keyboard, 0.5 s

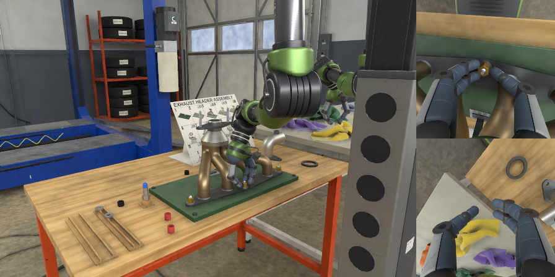R 546 271 1314, 0 100 1, -100 0 3, 23, tips 0 -21 145, 12 19 146, -12 20 147. L 112 407 972, 16 98 12, -77 20 -60, 17, tips 0 17 145, 12 -18 147, -12 -16 147. Base. Camera 453, 0 25 97, 100 1 0

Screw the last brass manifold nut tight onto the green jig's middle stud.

L> d2 r7 s2 q41 z4 index 0 0 -1 middle 0 -2 -1
